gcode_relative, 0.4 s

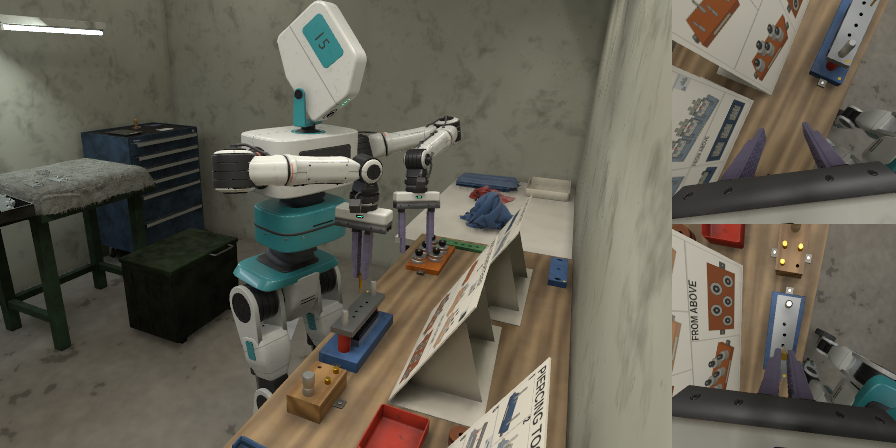R 405 -128 190, 0 -1 -100, -94 -33 0, 11. L 359 166 161, 18 -14 -97, -62 -78 0, 68. Base. Camera 1110 -936 687, -66 67 -33, 71 71 2

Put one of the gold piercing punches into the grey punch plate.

T1 G91 G1 X-5.5 Y29.8 Z-23.3 A0.0 B0.0 C0.0 S0.0
T2 G91 G1 X-22.7 Y118.4 Z0.3 A-0.1 B0.0 C13.4 S67.9
